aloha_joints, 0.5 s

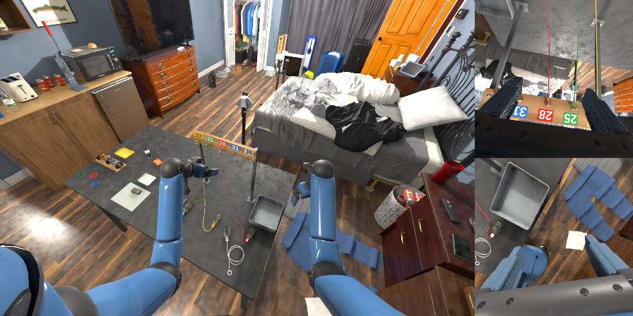R joints 1 24 94 0 -110 156, 593 -226 291, 14 0 -99, 38 -92 5, 94. L joints 8 16 111 20 -84 -22, 642 216 380, 69 -25 -68, 34 94 0, 94. Torso joints 845. Base. Camera 112 10 975, 71 9 -70, 12 -99 0
[0.135, 0.281, 1.936, 0.348, -1.461, -0.380, 1.00, 0.022, 0.428, 1.638, 0.005, -1.923, 2.728, 1.00, 0.845, 0.000, 0.000, 0.000]

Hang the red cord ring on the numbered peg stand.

done
